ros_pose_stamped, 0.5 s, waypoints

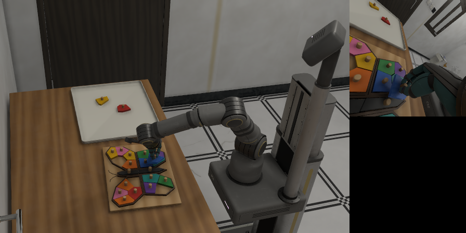R 413 -109 876, -1 0 -100, -65 -76 1, 5, tips 13 30 105, 20 48 105, 5 48 106. Base. Camera 804 1189 2053, -27 -76 -59, -95 29 6
pose: {position: {x: 0.4130, y: -0.1093, z: 0.8761}, orientation: {x: 0.937, y: -0.348, z: -0.004, w: 0.003}}
gripper: {position: 0.0049}
thumb: {thumb_x: 0.0131, thumb_y: 0.0305, thumb_z: 0.1049}
index: {index_x: 0.0200, index_y: 0.0483, index_z: 0.1051}
middle: {middle_x: 0.0052, middle_y: 0.0477, middle_z: 0.1057}
base: {forward: 0.0000, left: 0.0000, turn_left: 0.000}

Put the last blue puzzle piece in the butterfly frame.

pose: {position: {x: 0.4130, y: -0.1087, z: 0.8762}, orientation: {x: 0.938, y: -0.348, z: -0.004, w: 0.003}}
gripper: {position: 0.0000}
thumb: {thumb_x: 0.0130, thumb_y: 0.0375, thumb_z: 0.1028}
index: {index_x: 0.0195, index_y: 0.0458, index_z: 0.1043}
middle: {middle_x: 0.0050, middle_y: 0.0427, middle_z: 0.1036}
base: {forward: 0.0000, left: 0.1103, turn_left: 0.000}
